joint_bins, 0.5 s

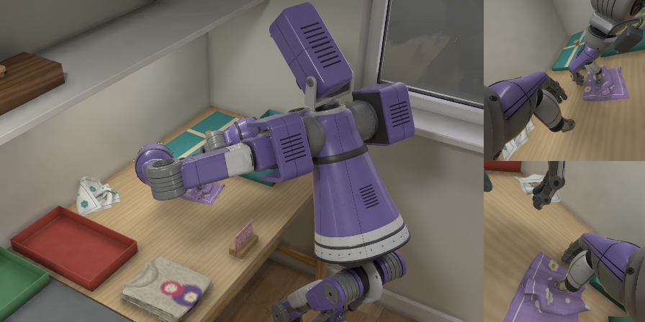R joints 90 -15 -91 57 37 -56 53, 513 246 26, -1 0 -100, 85 52 -1, 45, tips 15 17 124, 21 77 126, 4 77 125, -12 78 122. L joints 88 89 -82 109 90 -32 -5, 454 366 108, 1 -8 -100, -92 38 -3, 46, tips 15 -16 124, 21 -77 125, 4 -77 126, -13 -78 121. Torso joints 425. Base. Camera -1077 965 1281, 72 -42 -55, -51 -86 0

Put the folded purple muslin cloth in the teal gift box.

124 129 126 129 124 130 130 120 128 128 128 128 128 128 128 128 128 128 128 128 128 128 128 128 128 128 128 123 128 128 128 128 128 128 128 128 128 128 128 128 128 128 128 128
